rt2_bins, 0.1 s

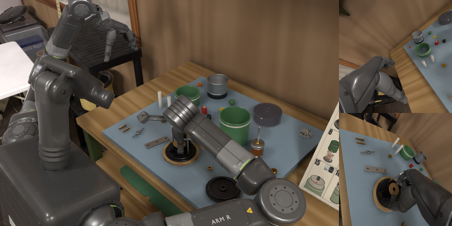R 441 0 51, 0 0 -100, 73 68 0, 20, tips 17 23 106, 17 70 108, 6 44 66, -10 42 58, -22 41 53. L 491 340 231, 0 0 -100, -100 0 0, 96, tips 15 12 123, 21 -106 124, 4 -106 125, -13 -107 122, -28 -104 102. Base. Camera -84 -587 745, 52 62 -59, 74 -67 -6

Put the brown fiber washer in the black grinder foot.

0 128 128 128 128 128 128 213 128 128 128 128 128 128 128 128 128 128 128 128 128 128 128 128 128 128 128 128 128 0 128 128 128 128 128 128 128 128 128 128 128 128 128 128 128 128 128 128
